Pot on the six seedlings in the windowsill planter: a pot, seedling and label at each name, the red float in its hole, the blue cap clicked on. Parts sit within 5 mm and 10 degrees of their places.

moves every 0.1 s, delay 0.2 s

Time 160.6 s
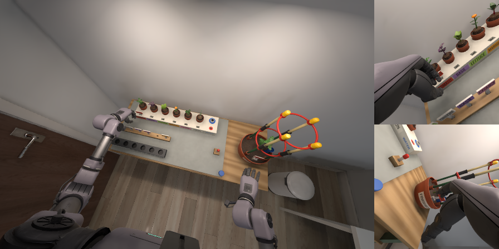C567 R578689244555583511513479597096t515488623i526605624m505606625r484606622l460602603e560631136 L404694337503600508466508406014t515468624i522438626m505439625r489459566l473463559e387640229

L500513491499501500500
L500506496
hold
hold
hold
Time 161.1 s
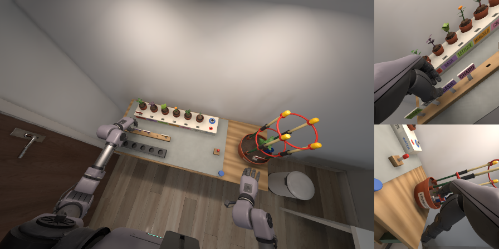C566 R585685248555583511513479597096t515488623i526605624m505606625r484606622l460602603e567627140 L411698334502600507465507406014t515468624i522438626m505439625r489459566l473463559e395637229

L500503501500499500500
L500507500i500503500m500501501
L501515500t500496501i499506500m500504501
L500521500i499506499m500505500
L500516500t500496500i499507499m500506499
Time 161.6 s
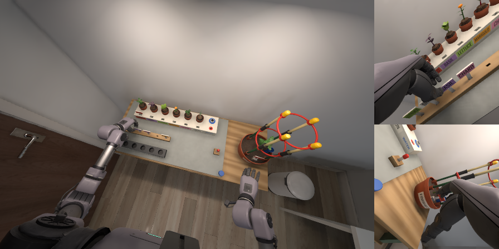C566 R585685248555583511513479597096t515488623i526605624m505606625r484606622l460602603e567627140 L411701334502600506466507406012t515468624i522441626m505440626r489459566l473463559e397638229

Lt500494500i499506500m500506500
Lt500494500m500505500
Lt500499500i500501500m500500499
Lt502483493i499509496m500507496r500500499l500500499
Lt505467483i499517491m500514491r500500497l500500497
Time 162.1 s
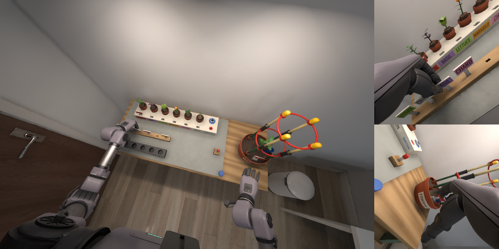C567 R578689244555583511513479597096t515488623i526605624m505606625r484606622l460602603e560632136 L404709330502600507466507406001t514463625i521447626m505447626r489459566l473463559e392643226

Lt507458474i498523487m500520488
L500496500t507460475m500519488r500500497
L500490500t507460475i498524487m500520487r500500497l500500498
L500480500m500520488l500500498
L501472502t507461476i498525487r500500497l500500498
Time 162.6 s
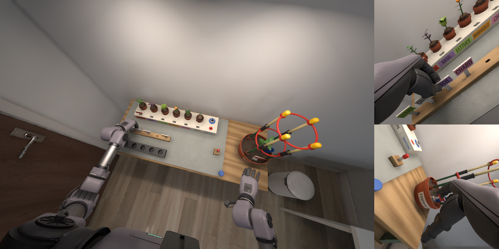C566 R585685248555583511513479597096t515488623i526605624m505606625r484606622l460602603e567627140 L411703334502600507466507406000t514459623i521447625m505447624r489459562l473463556e398639230

L508469511l500499498
L517469522r500499497l500499498
L525470532501500499500
L527473536r500499498l500499498
L529483538501499500500
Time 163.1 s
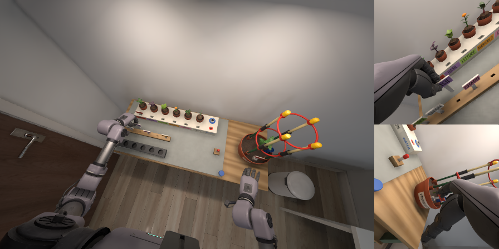C567 R578689244555583511513479597096t515488623i526605624m505606625r484606622l460602603e560632136 L410693338503600507466508406000t514459624i521447625m505447625r488459557l473462553e392642232

L529493538501499500500
L526505532t508461476r500499499l500499499
L519511525501500500500
L511513515
L505511507
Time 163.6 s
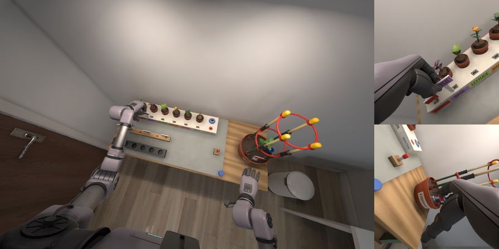C566 R585685248555583511513479597096t515488623i526605624m505606625r484606622l460602603e567627140 L430686359503600508467509406000t514459624i521447625m505447625r488457556l472460551e417641252

L501506502501499500500
hold
hold
hold
L501503500500497500500
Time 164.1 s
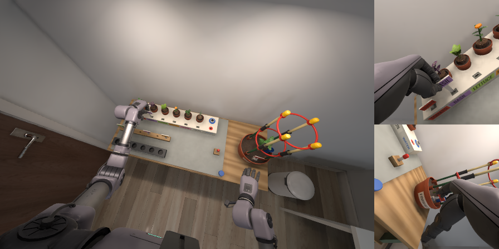C566 R585685248555583511513479597096t515488623i526605624m505606625r484606622l460602603e567627140 L432689361503600509468510406000t514460624i521447625m505447625r488457556l472460551e420641253

L501506500501494501500
L501508500501495501500
L500507500
hold
L500501500
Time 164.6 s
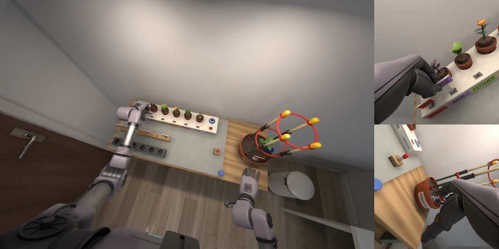C566 R585685248555583511513479597096t515488623i526605624m505606625r484606622l460602603e567627140 L432692361502599510473510404000t514460624i521447625m505447625r488457556l472460551e423642252

hold
hold
L500508500
L500516500
L500520500i498526486
L500517500t506469484i498520490m500515492
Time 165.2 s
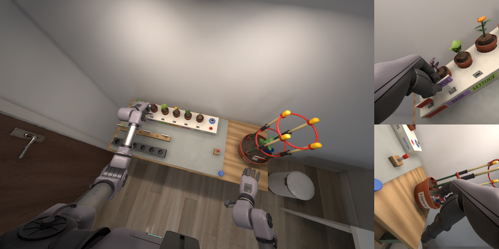C566 R585685248555583511513479597096t515488623i526605624m505606625r484606622l460602603e567627140 L432695361502599510473510404000t514460624i521447625m505447625r488457556l472460551e423643253

L500511500t502489496i499507497m500505497
Lt500501500i500499500m500499500
L500501500
Li500499500m500499500
Lt500500499i500499500
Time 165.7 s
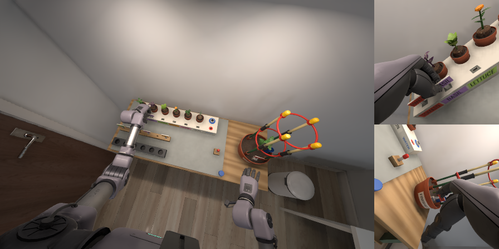C566 R585685248555583511513479597096t515488623i526605624m505606625r484606622l460602603e567627140 L432700361502599511473511404001t514462624i521445626m505446625r488457556l472460551e425643253

Lt500502500i500497500m500497500
Lt500506500i501492500m500493500r500501503l500501502
Lt500506500i501494499r500502506l501502505
Lt501503500m500496500r500502508l501502506
Lr500501506l500501505
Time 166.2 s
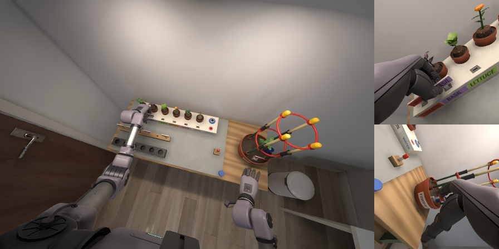C566 R585685248555583511513479597096t515488623i526605624m505606625r484606622l460602603e567627140 L432700361502599510473511404012t514467624i522439625m505440625r488459559l473461553e425643253

Lr500501504l500500504
hold
hold
Lr500500501
hold
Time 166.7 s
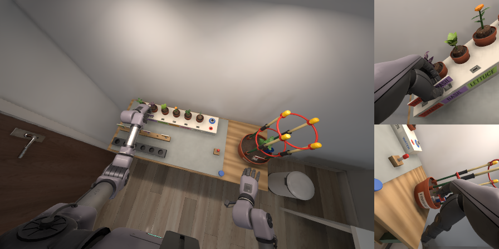C566 R585685248555583511513479597096t515488623i526605624m505606625r484606622l460602603e567627140 L432700361502599510473511404014t515467624i522438625m505439625r489460565l473462559e425643253

hold
L500499500
L500498500
L500494500
L500488500
L500476500
L498466500
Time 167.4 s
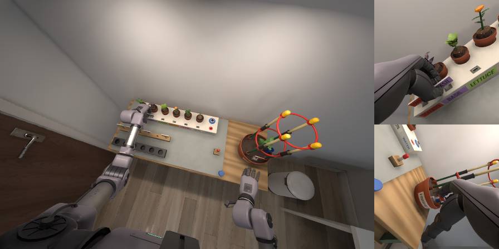C566 R585685248555583511513479597096t515488623i526605624m505606625r484606622l460602603e567627140 L432698361502599511473511404014t515467624i522438625m505439625r489460566l473462559e424643253

L491464497
L482468494
L467479488499501500500
L456492485499502500500
L450505483499503500500
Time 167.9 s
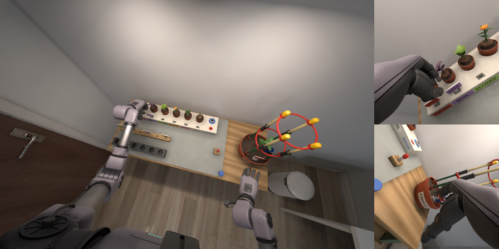C566 R585685248555583511513479597096t515488623i526605624m505606625r484606622l460602603e568627140 L427683359502599511473511404014t515467624i522438625m505439625r489460566l473462559e413641250

L449513482499503500500
L450518482499502499500
L451519483499502499500
L450519483499502500500
L451518483499502501500
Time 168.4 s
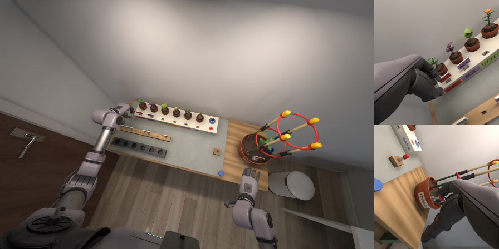C567 R578689244555583511513479597096t515488623i526605624m505606625r484606622l460602603e560631136 L395691347502600509469509405014t515467624i522438625m505439625r489460566l473462559e384636239

L458516485499502500500
L464516487
L475513491499501500500
L487510495
L496506499
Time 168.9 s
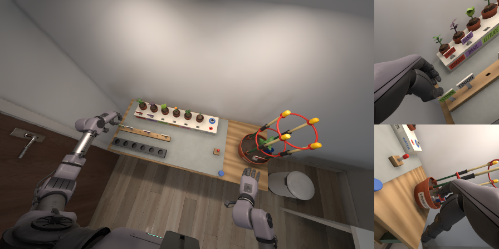C566 R585685248555583511513479597096t515488623i526605624m505606625r484606622l460602603e568627140 L380696343503600507466508406014t515467624i522438625m505439625r489460566l473462559e382624242

L499503500
hold
hold
L500503499
L500508499m500501500
L500516500t500497500i500503500m500504500
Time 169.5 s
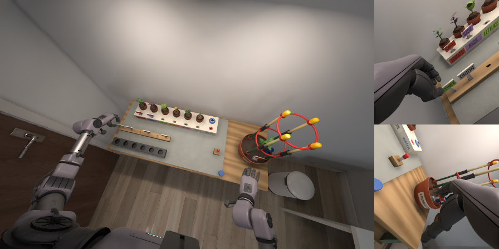C566 R585685248555583511513479597096t515488623i526605624m505606625r484606622l460602603e567627140 L378698343502600507466507406014t515467624i522438625m505439625r489460566l473462559e382624242

L500520500
L500515500t500497500m500505500
Lt500497500i500503500m500505500
Li500503500m500505500
Lt500497500i500503500m500505500
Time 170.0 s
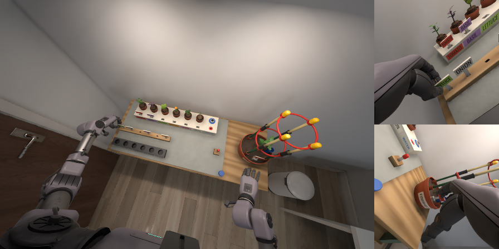C566 R585685248555583511513479597096t515488623i526605624m505606625r484606622l460602603e567627140 L378705342503600506466507406007t515464624i522441625m505444625r489460566l473462559e386627245

Lt500497500i500504500
Lt500501501m500501500
Lt500502500i500504500
Lt501491497i500503499m500505498
Lt503473488i499510495m500513493r500500498l500500498
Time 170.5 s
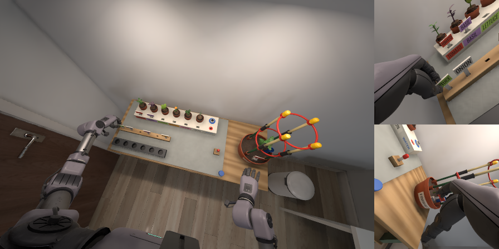C566 R585685248555583511513479597096t515488623i526605624m505606625r484606622l460602603e567627140 L378705342502600507466507406002t515464625i521445625m505448626r489460566l473462559e386627245

Lt506459477i499516491m500519488r500500497
Lt506459475i498520490m500520487l500500497
Li498520490m500521486r500500497
Lt506461476r500500497l500500498
L500499500l500500498
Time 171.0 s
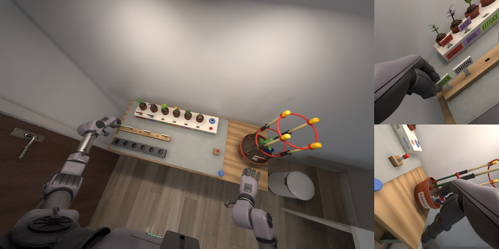C566 R585685248555583511513479597096t515488623i526605624m505606625r484606622l460602603e567627140 L378705342502600507466507406000t516460623i521446625m505449625r489460563l473462557e386627245

L500495500r500500497l500500498
L500489500
L500478501r500499497l500499498
L500469500
L502461501
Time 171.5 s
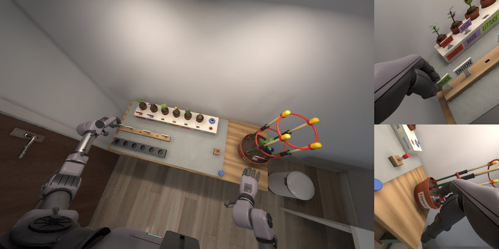C566 R585685248555583511513479597096t515488623i526605624m505606625r484606622l460602603e567627140 L378702342502600507466507406000t516460623i521446625m505449625r489460559l473462554e384625243

L508461501i498521489r500499499l500499498
L524469505
L540481507
L552493509501499499500r500499499
L556497510
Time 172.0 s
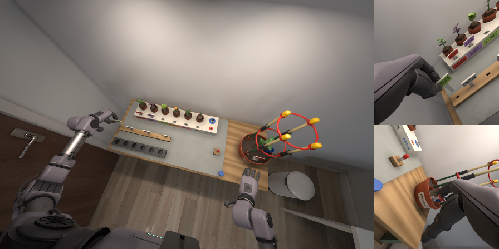C567 R577689244555583511513479597096t515488623i526605624m505606625r484606622l460602603e560632136 L377689340502600507466507406000t516460623i521446625m505449625r488458557l472460551e371625235

L556500510501499500500
L555500510501499500500
L556501510
L557501510501499500500
L556500511501499500500
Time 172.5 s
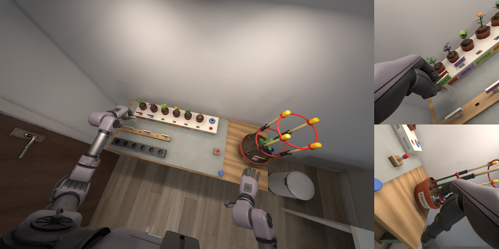C566 R585685248555583511513479597096t515488623i526605624m505606625r484606622l460602603e567627140 L412684348502600508468509406000t516460623i521446625m505449625r488458556l472460551e399637241

L556500510
L554500510500499500500
L553502510501499500500
L546507508501499500500
L535511506t505462477l500499500
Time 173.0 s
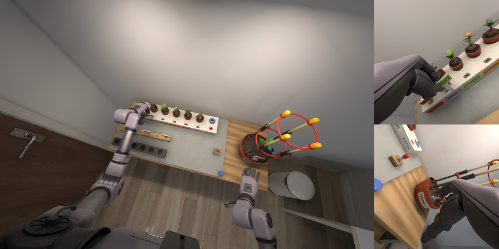C566 R585685248555583511513479597096t515488623i526605624m505606625r484606622l460602603e567627140 L440684353502600509470510405000t516460623i521446625m505449625r488458556l472460551e428645246

L520512503
L511511502
L503507500
hold
hold
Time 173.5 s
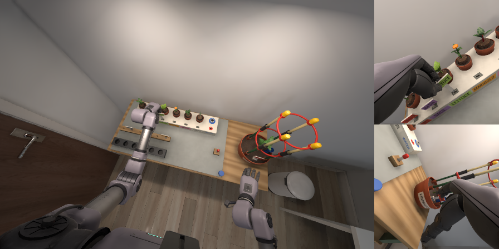C566 R585685248555583511513479597096t515488623i526605624m505606625r484606622l460602603e567627140 L453689355502599510470510405000t515460623i521446625m505449625r488458556l472459551e439646248

L499503501501507499500
L499505501502513499500
L498506501502511500500
L499506500
L501505500
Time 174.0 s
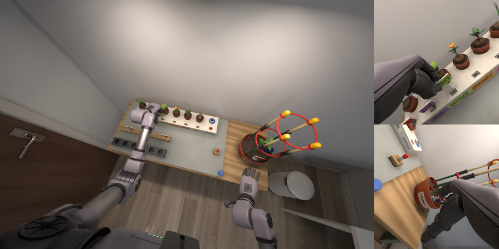C566 R584685248555583511513479597096t515488623i526605624m505606625r484606622l460602603e567627140 L453690356504599511460512409000t515460623i521446625m505449625r488458556l472459551e435646249

hold
hold
hold
L500508500499500500500
L500516500
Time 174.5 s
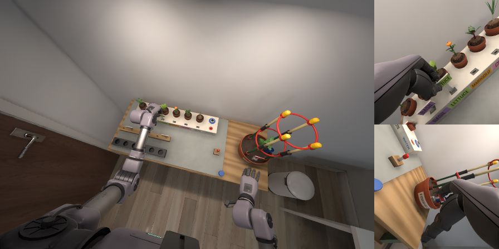C566 R585685248555583511513479597096t515488623i526605624m505606625r484606622l460602603e567627140 L453692356504599512458512410000t515460623i521446625m505449625r488458556l472459551e435645249

L500520499
L500517499t504470485i499516493m500517490
L500511500t501489496i500506498m500506497
L500505501t500501500i500499500m500499500
hold
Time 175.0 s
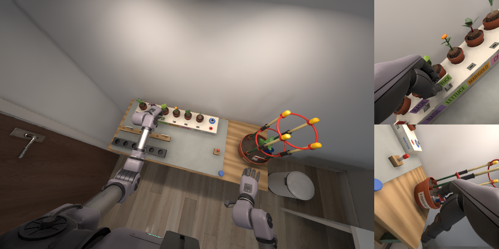C566 R585685248555583511513479597096t515488623i526605624m505606625r484606622l460602603e567627140 L453700356504599511458511410000t516460623i521445625m505449625r488458556l472459551e436645249

Li500499500
Lt500500499i500499500m500500499
Lt500502500i500497500m500497500
Lt500506500i501493500m500492500r500501503l500501502
Lt499506501m500491500r500502506l501502505
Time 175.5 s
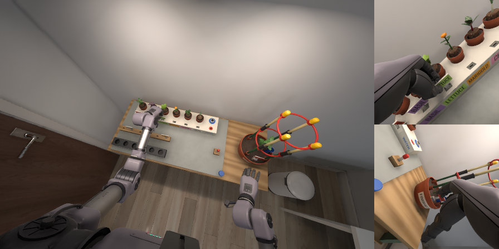C566 R585685248555583511513479597096t515488623i526605624m505606625r484606622l460602603e567627140 L453700356504599511458512410003t516463623i521443625m505446625r488458556l472459551e436645250

Lt500504501i500497500m500494500r500502507l501503505
Lm500498500r500501506l500502506
L500499500i500501500r500500504
L500498500t500499500r500500503
L500494500l500500501
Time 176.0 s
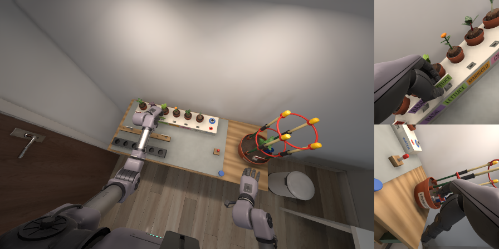C566 R585685248555583511513479597096t515488623i526605624m505606625r484606622l460602603e567627140 L453700356504599511458512410015t515468624i522438625m505438625r489460564l473463558e436645250

L500488500
L500477500
L499468499
L495463497500499500500
L488465493500497500500
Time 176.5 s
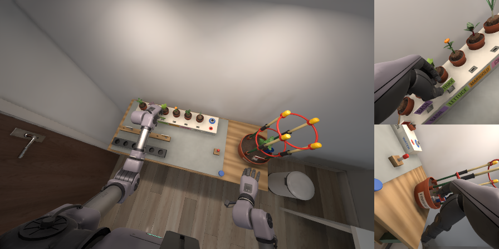C566 R585685248555583511513479597096t515488623i526605624m505606625r484606622l460602603e567627140 L453691356504599511458512410014t515468624i522438625m505438625r489460566l473463559e435645249

L476476485499495500500
L465489478498492500500
L459504475497491500500
L460515475498491500500
L462525477498492500500
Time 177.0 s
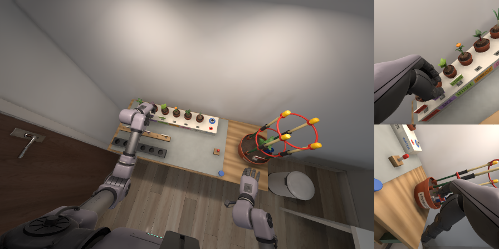C566 R585685248555583511513479597096t515488623i526605624m505606625r484606622l460602603e568627140 L440681348503599510468510406014t515468624i522438625m505438625r489460566l473463559e422646241

L466529479499492500500
L469529481499493500500
L476524484499494500500
L483517490499496500500
L489511494
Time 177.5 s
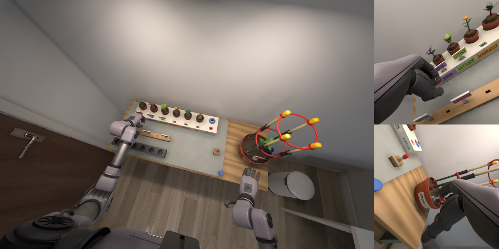C566 R585685248555583511513479597096t515488623i526605624m505606625r484606622l460602603e568627140 L423694337502600507481508402014t515468624i522438625m505438625r489460566l473463559e409644230

L495505498500499500500
L499501499
hold
hold
B499499498
